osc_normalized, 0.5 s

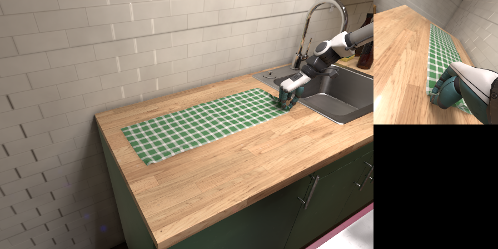R 794 -136 20, 0 0 -100, 35 94 0, 0, tips 14 37 124, 17 57 125, 6 44 68, -10 41 61. Camera 214 649 555, 72 -40 -57, -49 -87 0

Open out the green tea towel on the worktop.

[0.000, 0.000, 0.000, 0.000, 0.000, 0.000, 0.88, 0.003, -0.004, 0.002, -0.002, 0.005, 0.001, 0.000, -0.001, 0.015, 0.000, 0.000, 0.029]
